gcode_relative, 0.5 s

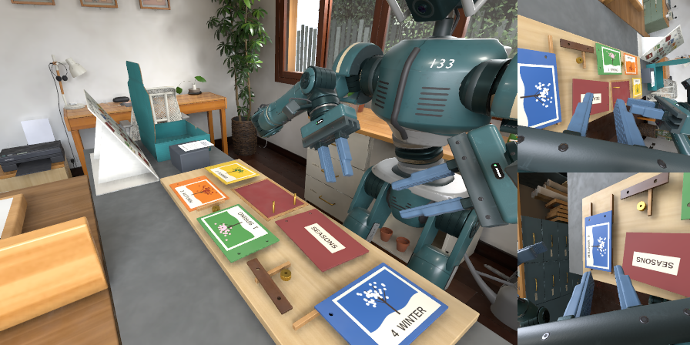R 416 59 191, 28 63 -73, 22 -78 -59, 30. L 450 212 220, 31 -76 -57, -30 -65 70, 30. Base. Camera 809 381 423, -49 -76 -43, -84 55 -1

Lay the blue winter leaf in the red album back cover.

T1 G91 G1 X12.9 Y99.3 Z-65.4 A7.6 B14.3 C2.9 S29.8
T2 G91 G1 X1.2 Y49.9 Z-83.6 A-0.3 B17.5 C-2.9 S30.4
